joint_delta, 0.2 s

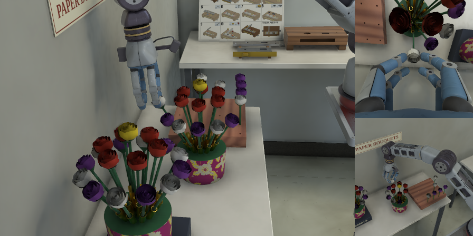R joints -26 46 60 6 78 -72, 902 328 169, -10 6 -99, -12 99 7, 25, tips 18 -21 147, 18 20 146, -18 18 146, -18 -18 146. Torso joints 370. Camera 705 1178 575, 14 -87 -47, -99 -13 -5

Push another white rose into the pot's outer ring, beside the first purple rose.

R499498510500492500498t500501500i500499499m500500500r500500500
